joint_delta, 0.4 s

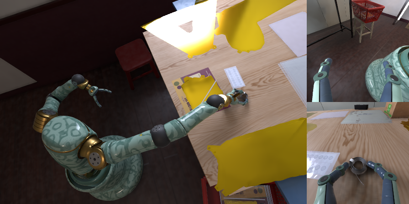R joints -41 131 31 33 -75 27 -60, 621 -594 767, 68 -57 -46, -64 -77 0, 31, tips 0 -21 96, 0 21 97. L joints 48 47 -24 133 -81 73 -124, 360 48 650, -5 -84 -54, -100 6 0, 83, tips 0 50 96, 0 -49 97. Torso joints 23. Camera 204 -482 1521, 27 29 -92, 47 -87 -13

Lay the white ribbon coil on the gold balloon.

R500500500500500500500482t500512497i500482494
